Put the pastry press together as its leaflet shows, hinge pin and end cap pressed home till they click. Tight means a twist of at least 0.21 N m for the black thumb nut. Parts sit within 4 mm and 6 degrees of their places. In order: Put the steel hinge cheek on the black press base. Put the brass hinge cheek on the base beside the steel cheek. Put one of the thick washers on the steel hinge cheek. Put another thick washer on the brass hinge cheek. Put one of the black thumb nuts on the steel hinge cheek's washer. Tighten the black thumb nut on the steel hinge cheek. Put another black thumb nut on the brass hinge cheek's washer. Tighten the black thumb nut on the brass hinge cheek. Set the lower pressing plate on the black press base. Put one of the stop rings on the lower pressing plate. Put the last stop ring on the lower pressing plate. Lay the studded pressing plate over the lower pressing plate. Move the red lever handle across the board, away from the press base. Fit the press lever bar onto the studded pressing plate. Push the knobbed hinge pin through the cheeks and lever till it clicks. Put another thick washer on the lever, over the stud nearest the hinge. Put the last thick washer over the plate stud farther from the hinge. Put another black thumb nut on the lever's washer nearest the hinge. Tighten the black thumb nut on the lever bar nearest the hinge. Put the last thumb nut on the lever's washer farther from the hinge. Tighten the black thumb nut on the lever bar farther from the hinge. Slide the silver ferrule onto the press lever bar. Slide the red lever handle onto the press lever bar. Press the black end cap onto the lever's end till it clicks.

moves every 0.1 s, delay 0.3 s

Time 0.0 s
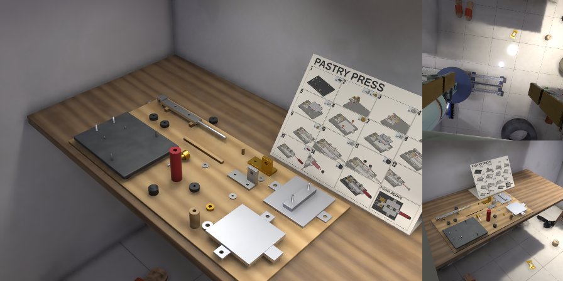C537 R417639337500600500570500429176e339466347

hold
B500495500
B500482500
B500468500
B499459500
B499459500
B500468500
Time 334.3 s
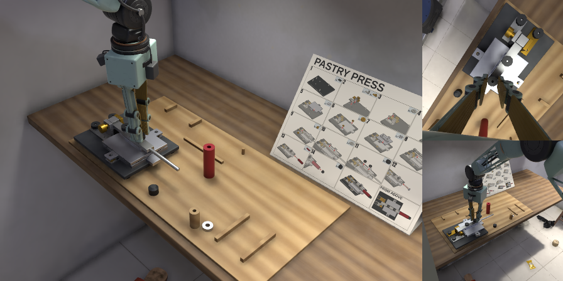C537 R452681507500600500539500592027e383528439

R500500500500540500500
R500500500500541500500
R500500500500541500500
R500500500500540500500
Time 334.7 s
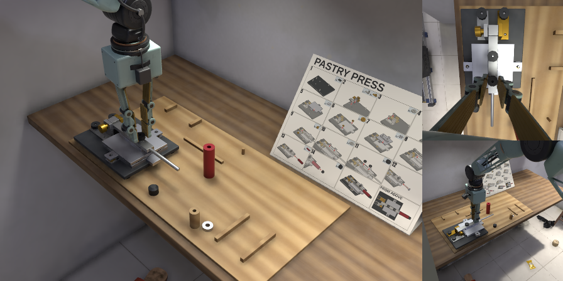C537 R452681507500600500585500553027e383528439

R500500500500540500500
R500500500500540500500
R500500500500540500500
R500500500500540500500
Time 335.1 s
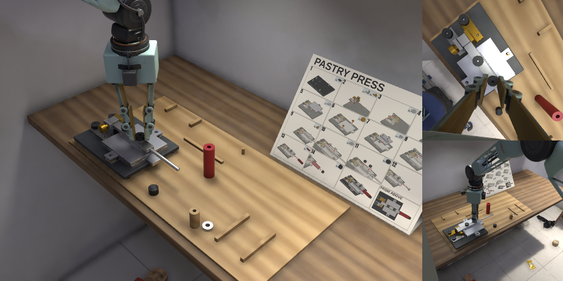C537 R452681507500600500600500494027e383528439

R500500500500540500500
R500500500500540500500
R500500500500541500500
R500500500501540500500
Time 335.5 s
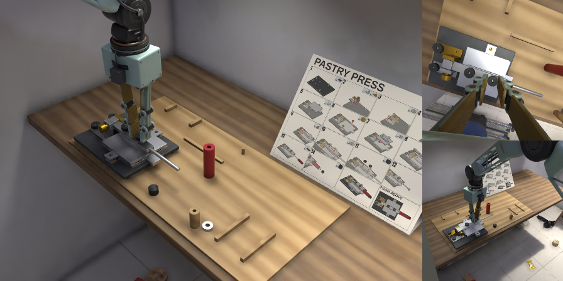C537 R452681507500600500578500437027e383528439

R500500500501540500500
R500500500500540501500
R500500500500540501500
R500500500500541500500
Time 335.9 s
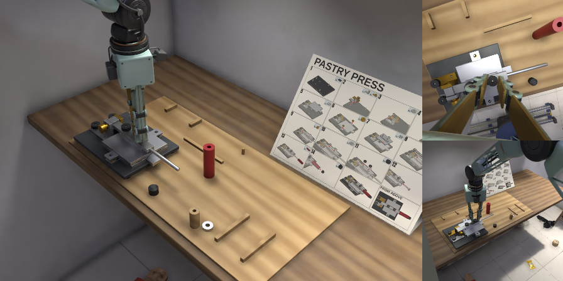C537 R452681507500600501527500404027e383528439

R500500500500541500500
R500500500500540500500
R500500500501540500500
R500500500500540500500
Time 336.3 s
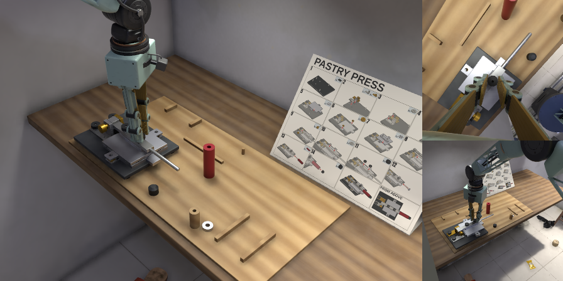C537 R452681507500600500466500406027e383528439

R500500500500540500500
R500500500500540500500
R500500500500540500500
R500500500500540500500
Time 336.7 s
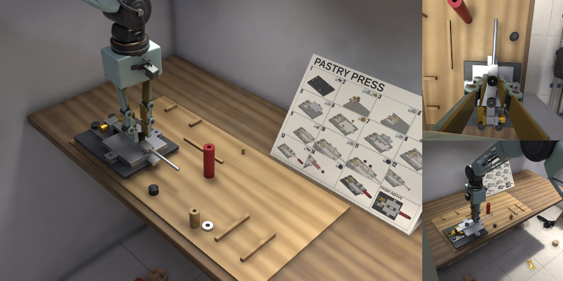C537 R452681507500600500418500443027e383528439

R500500500500540500500
R500500500500538500510
R500500500501522500507
R500500500500501500500
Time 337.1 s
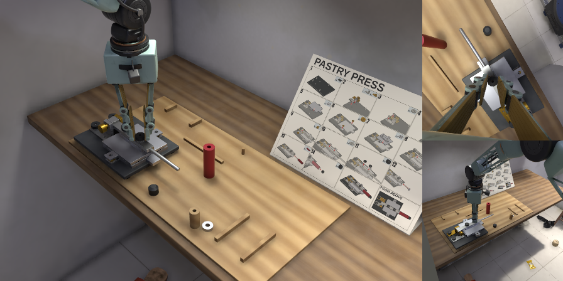C537 R452681507500600500400500501027e383528439

R500500499500480500500
R500500500500466500500
R500500500500460500500
R500500501500459500500
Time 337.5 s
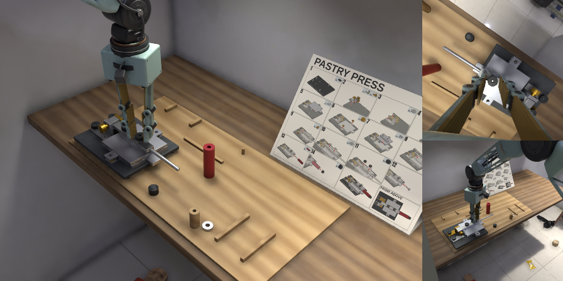C537 R452681506500600500406500533034e383528439

R500500500500459500500
R500500500500460500500
R500501500500460500500
R500500500500460500500
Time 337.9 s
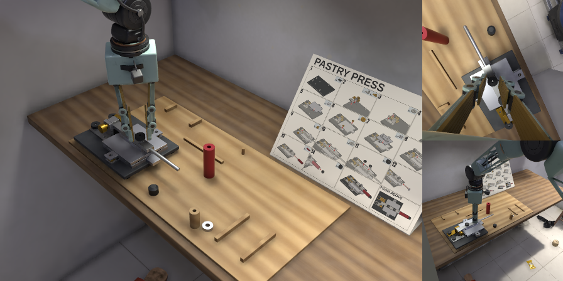C537 R452682507500600500401500485034e383528439

R500500500500460500500
R500500500500460500500
R500500500500459500500
R500500500500459499500
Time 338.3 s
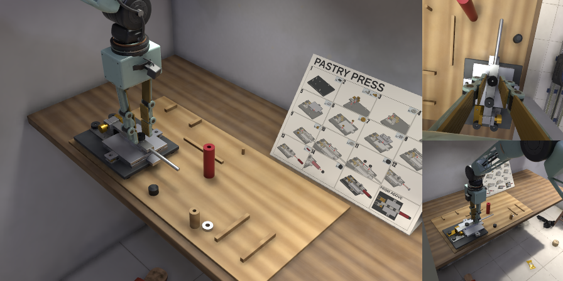C537 R452682507500600500434500425034e383528439

R500500500500460499500
R499500500500460500500
R500500500500460500500
R500500500500460500500
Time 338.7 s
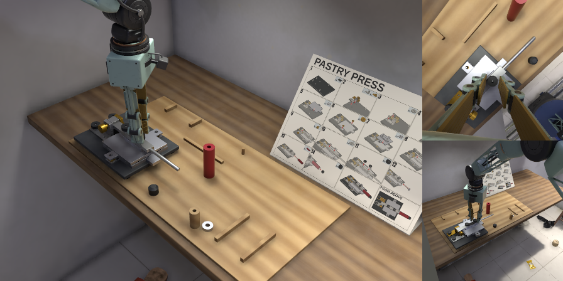C537 R452681507500600500482500402034e383528439

R500500500500460500500
R500500500500460500500
R500500500500460500500
R500500500500460500500
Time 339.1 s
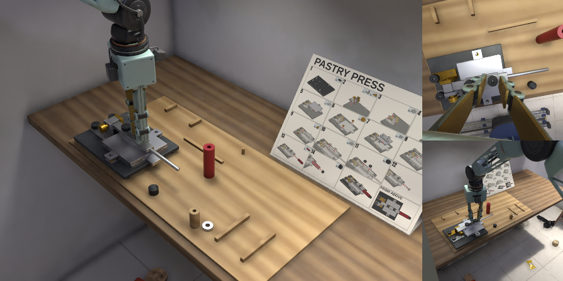C537 R451682507500600501549500413034e383528439

R500500500500460500500
R500500500500460499500
R500500500500460499500
R500500500500460500500
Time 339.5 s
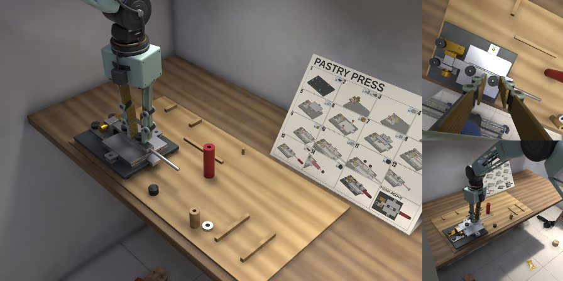C537 R451681507500600501590501457034e383528439

R501500500500460500500
R500500500500460500500
R500500500500460500500
R500500500500460500500
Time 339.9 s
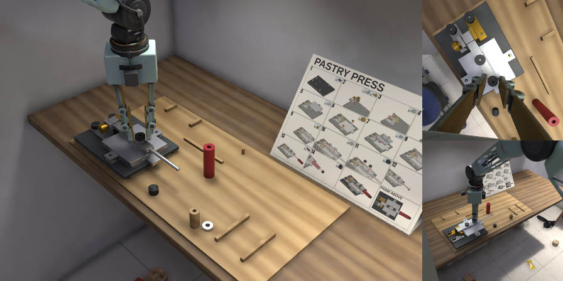C537 R451681507500600501599500510034e383528439

R500500499500460499500
R500500500500459499500
R500500500500459500500
R500500500500460500500
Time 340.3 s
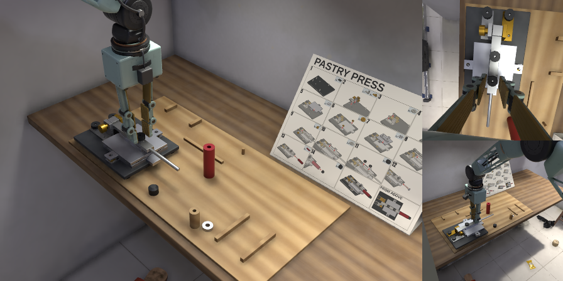C537 R452682507499600500570500571034e383529439

R500500500500460500500
R500500500500460500500
R500500500500461500500
R500500500500474500500
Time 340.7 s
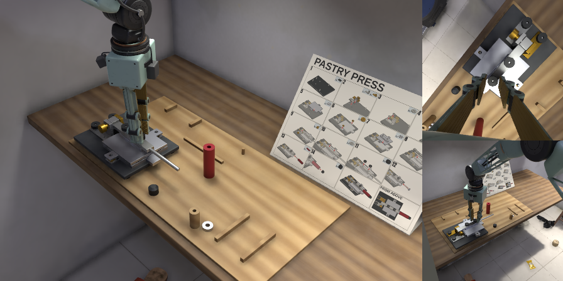C537 R452681506500600500515500599034e383528439

R500500500500490500500
hold
hold
R500500501500505500466
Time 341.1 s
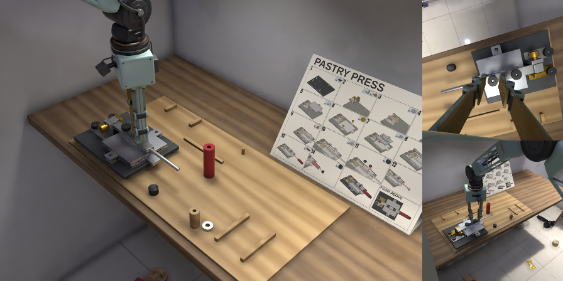C537 R452681507500600500463500593034e383528439

R500501500500511500500
R500500500500523500500
R500500500500534500500
R500500500500539500500
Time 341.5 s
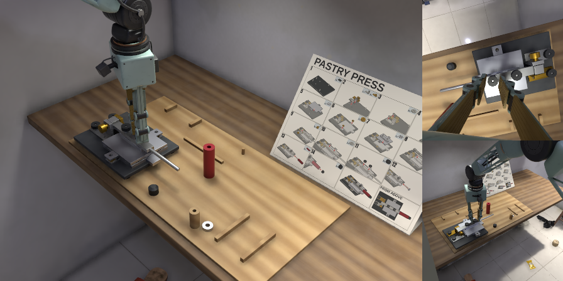C537 R452681507500600500464500593034e383528439

R500500500500540500500
R500500500500541500500
R500500500500541500500
R500500500500540500500
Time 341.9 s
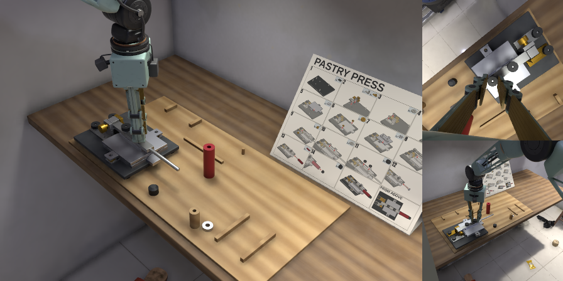C537 R452682507500600500508500600027e383528439

R500500500500540500500
R500500500500540500500
R500500500500540500500
R500500499501540500500
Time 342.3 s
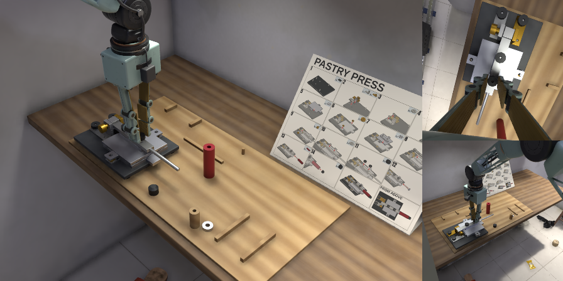C537 R452682507500600500559500581027e383528439

R500500499501540500500
R500500500500540500500
R500500500499540500500
R500500500500540500500
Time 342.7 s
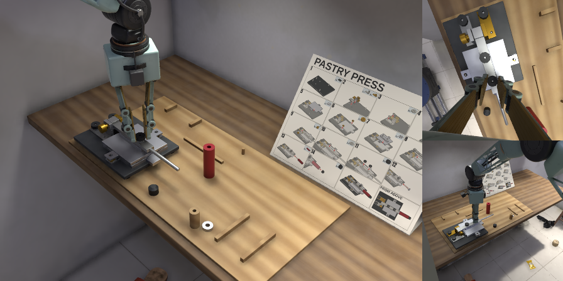C537 R452682507500600500595500532027e383528439

R500500499501541501500
R500500500500541501500
R500500500500540500500
R500500500500540500500
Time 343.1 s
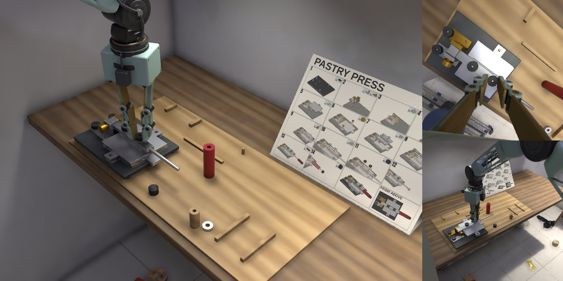C537 R452682507500600500593500464027e383528439

R500500500500540500500
R500500500500540501500
R500500500500540501500
R500500500501540500500
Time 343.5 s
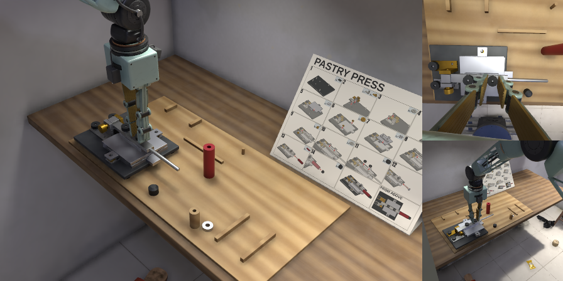C537 R452682507501600501555500416027e383528439

R500500500500540500500
R500500500500540500500
R500500500500541501500
R500500500501541500500
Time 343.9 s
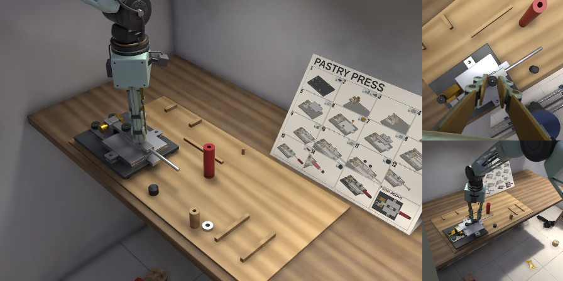C537 R452682507500600500496500400027e383528439

R500500500501540500500
R500500500501540500500
R500500500500540500500
R500500500500540500500
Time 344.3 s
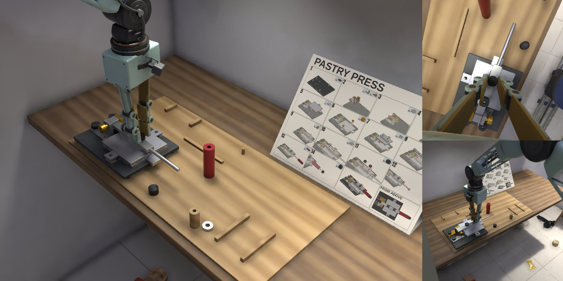C537 R452682507500600500439500421027e383528439

R500500500501540500500
R500500500501541500500
R500500500500540500500
R500500500500538500510
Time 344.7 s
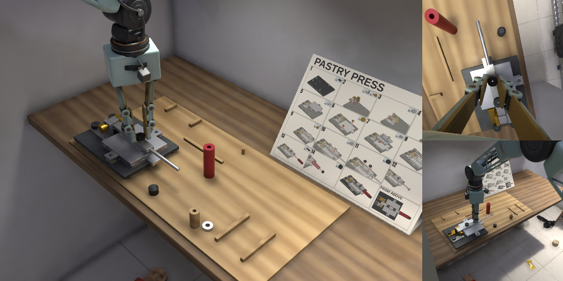C537 R452682507500600500404500471027e383529439

R500500500500521500507
R500500500500500500500
R500500500500480500500
R500500500500466500500
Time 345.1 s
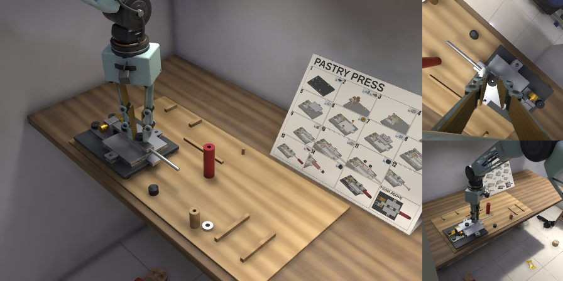C537 R452682507500600500403500524027e383528439

R500500500500460500500
R500500500500459499500
R500500500500460499500
R500500500500460500500
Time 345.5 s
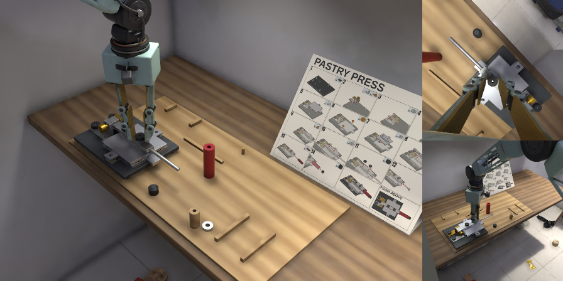C537 R452682506500600500400500508034e383528439

R500500500500460500500
R500500500500460500500
R500500500500460500500
R500500500500460500500
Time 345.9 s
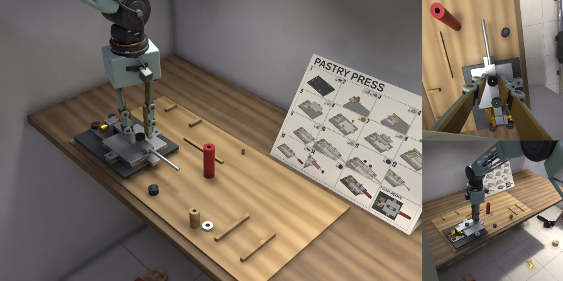C537 R452682507500600501414501449034e383528439

R500500500500460500500
R500500500500460500500
R500501500500459500500
R500500500500459499500
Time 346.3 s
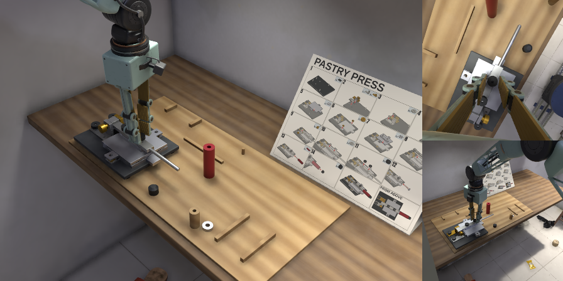C537 R452682506500600501460501409034e383528438

R500500500500460499500
R500500500500460500500
R500500500500460500500
R500500500500460500500
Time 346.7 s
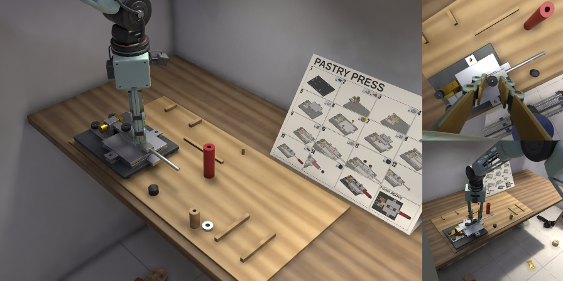C537 R452682507500600501521501402034e383528439

R500499500500460500500
R500500500500460499500
R500501500500460499500
R500500500500460500500
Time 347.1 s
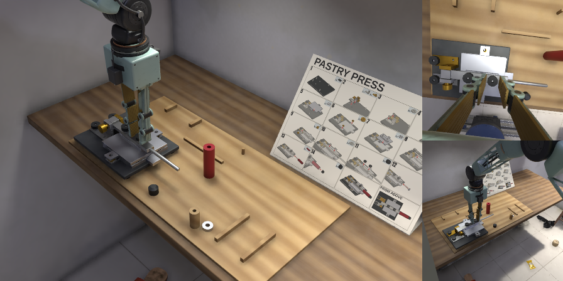C537 R452682507500600501574501432034e383528438

R500500500500460500500
R500500500500460500500
R500500500500460500500
R500500500500460500500
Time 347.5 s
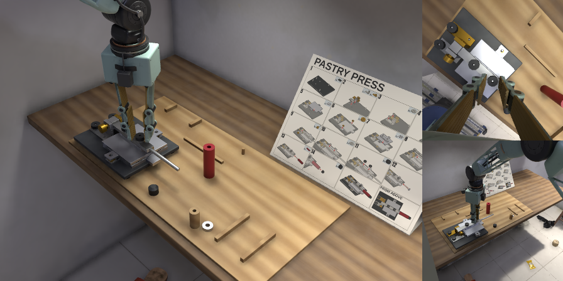C537 R452682507500600501599500487034e383528439

R500500500500460499500
R500500500500460499500
R500500500500460500500
R500500500500460500500
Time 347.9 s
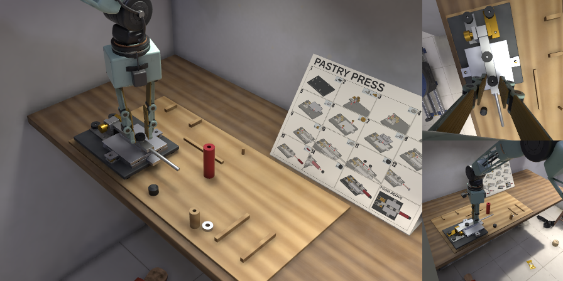C537 R452682507499600501588500547034e384529439

R500500500500460500500
R500500500500460500500
R500500500500460500500
R500500500500460499500
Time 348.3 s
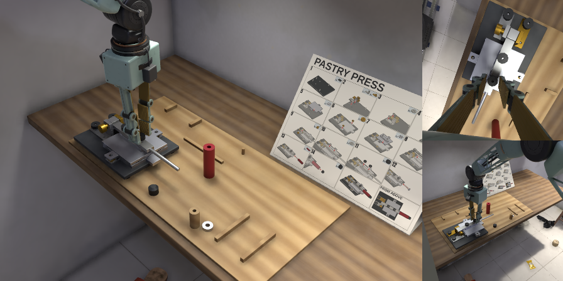C537 R452682506500600500545500589034e383529439

R500500500500461499500
R500500500500473500500
R500500500
R500500500500499500500
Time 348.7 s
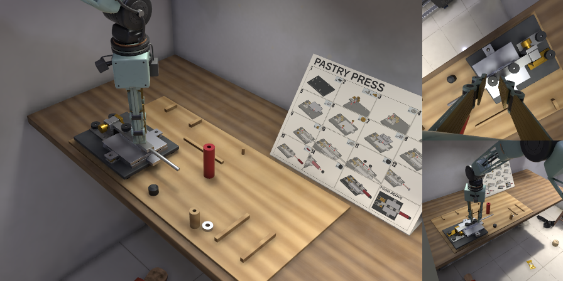C537 R452682507500600500485500599034e383529439

hold
R500500500
hold
R500500500500502500466
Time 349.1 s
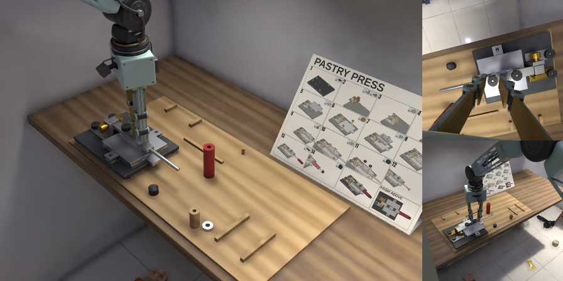C537 R452682507500600500461500592034e383528439

R500500500500505500500
R500500500500513500500
R500500500500526500500
R500500500500537500500
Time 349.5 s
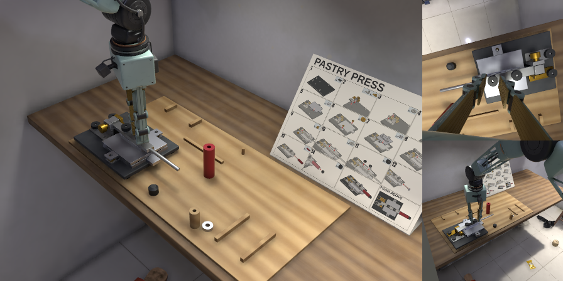C537 R452682506500600500462500592034e383528439

R500500500500540501500
R500500500500540501500
R500500500500540500500
R500500500500541500500
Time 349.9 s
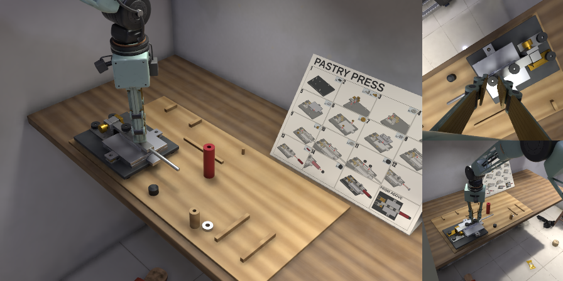C537 R452682507500600500498500600026e383528439

R500500500500540500500
R500500500501540500500
R500500500500540500500
R500500500500540500500
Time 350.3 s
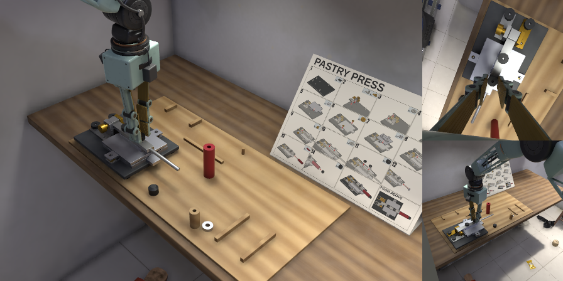C537 R452682507500600500556500583026e383529439

R500500500500541500500
R500500500500541500500
R500500500500540500500
R500500500500540500500
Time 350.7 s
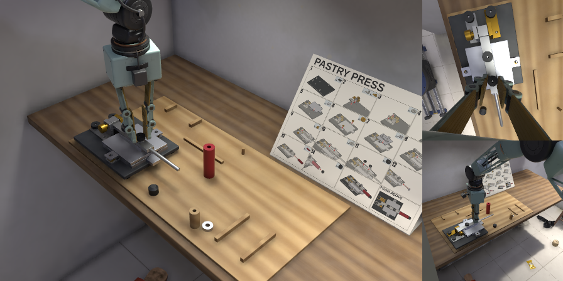C537 R452682507500600500591500542026e383529439

R500500500500540500500
R500500500500540500500
R500500500500540500500
R500501500500540500500
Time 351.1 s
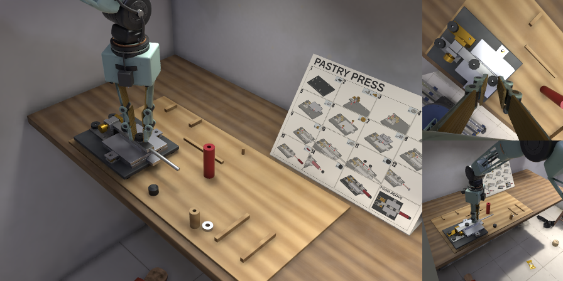C537 R452682507500600500596500474026e383529439

R500501500500540500500
R500501500500540500500
R500501500500540500500
R500500500500541500500
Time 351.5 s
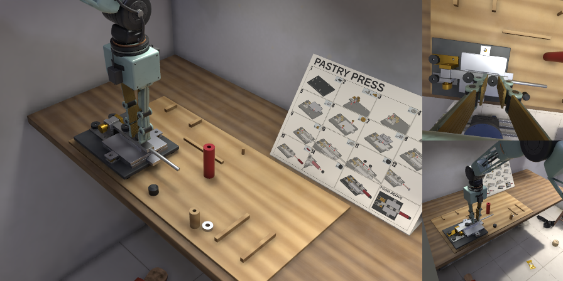C537 R452682507500600500564500423026e383528439

R500501500500540500500
R500501500500540500500
R500501500500540500500
R500501500500540500500
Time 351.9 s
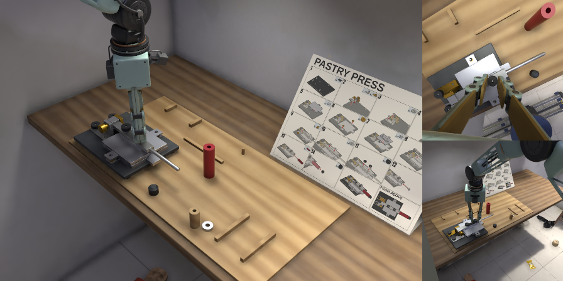C537 R452682507500600500507500400026e383528439

R500501500500540500500
R500501500501541500500
R500501500501541500500
R500501500500540500500
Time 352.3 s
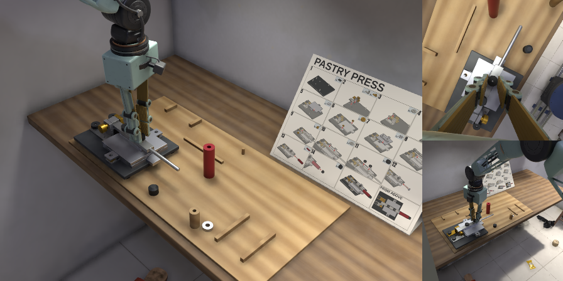C537 R452682507500600500448500415026e383529439

R500500500500540500500
R500501500500540500500
R500501500501540500500
R500501500501540500500
